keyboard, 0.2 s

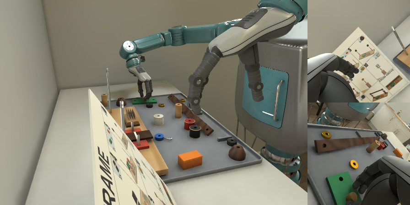R -45 348 962, 0 100 0, 61 0 -79, 26, tips 16 27 124, 21 67 125, 4 68 125. L 117 128 336, 0 100 0, 96 0 28, 96, tips 15 12 123, 21 -106 124, 4 -106 125. Base. Camera 384, 0 37 93, 100 1 0

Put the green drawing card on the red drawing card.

R> f3 z3
